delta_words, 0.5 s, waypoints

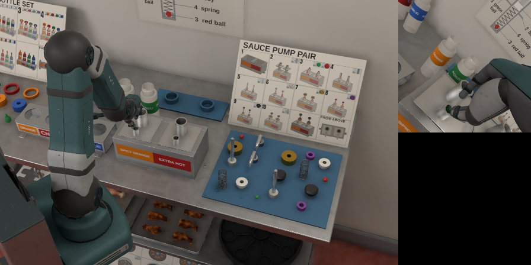R -243 1182 1226, 3 99 15, 21 -15 97, 9, tips 15 30 124, 15 64 125, 6 44 74. Base. Camera 1350, -2 71 70, 100 3 0

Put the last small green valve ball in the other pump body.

R right 71 up 25 near 34 tipnear 1 cw 11 open 2t500499500i500501500m500500499 B500500500
